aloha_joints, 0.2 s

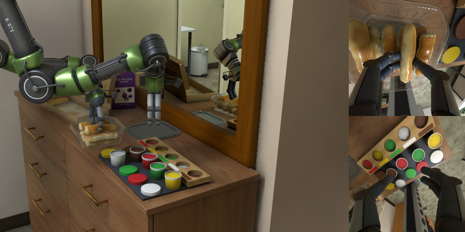R joints 38 12 101 42 -108 105, 475 -440 1098, 0 0 -100, -61 -79 0, 58, tips 0 -38 145, 12 37 146, -12 37 146. L joints -28 14 73 50 -77 96, 463 -105 959, -5 -17 -99, -25 -95 17, 18, tips 0 18 145, 12 -18 146, -12 -17 146. Torso joints 840. Base. Camera -336 -1530 1588, 60 73 -34, 78 -63 2
[-0.495, 0.238, 1.272, 0.866, -1.348, 1.681, 0.15, 0.000, 0.018, 0.145, 0.012, -0.018, 0.146, -0.012, -0.017, 0.146, 0.665, 0.208, 1.767, 0.740, -1.882, 1.830, 0.46, 0.000, -0.038, 0.145, 0.012, 0.037, 0.146, -0.012, 0.037, 0.146, 0.840, 0.000, 0.000, 0.000]

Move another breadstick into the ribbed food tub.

[-0.498, 0.241, 1.244, 0.871, -1.329, 1.662, 0.13, 0.000, 0.017, 0.145, 0.012, -0.017, 0.146, -0.012, -0.017, 0.146, 0.666, 0.208, 1.767, 0.741, -1.883, 1.830, 0.46, 0.000, -0.038, 0.145, 0.012, 0.036, 0.147, -0.012, 0.036, 0.147, 0.840, 0.000, 0.000, 0.000]
